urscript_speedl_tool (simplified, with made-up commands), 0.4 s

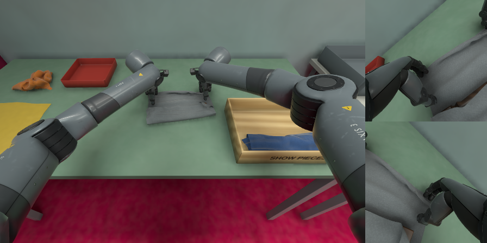R 102 513 629, 1 99 -16, -7 16 98, 49, tips 17 14 124, 27 80 125, 6 80 124, -16 80 121. L -135 511 602, 3 99 -16, 8 -17 -98, 66, tips 17 -5 123, 27 -88 125, 6 -88 125, -16 -88 121. Base. Head 0 49. Camera 535, 0 75 66, 100 0 0

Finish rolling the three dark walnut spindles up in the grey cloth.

right: speedl(in_tool([0.002, 0.021, -0.001, 0.00, 0.00, 0.00]), a=5)
right: rq_move(122)
right: set_thumb([0.000, 0.000, 0.000])
right: set_index([0.000, 0.000, 0.000])
right: set_middle([0.000, 0.000, 0.000])
right: set_ring([0.000, 0.000, 0.000])
left: speedl(in_tool([-0.002, -0.009, -0.001, 0.00, 0.00, 0.00]), a=5)
left: rq_move(79)
left: set_thumb([0.000, 0.000, 0.000])
left: set_index([0.000, 0.000, 0.000])
left: set_middle([0.000, 0.000, 0.000])
left: set_ring([0.000, 0.000, 0.000])
set_base([0.000, 0.000, 0.000])
set_head([0.00, 0.00])
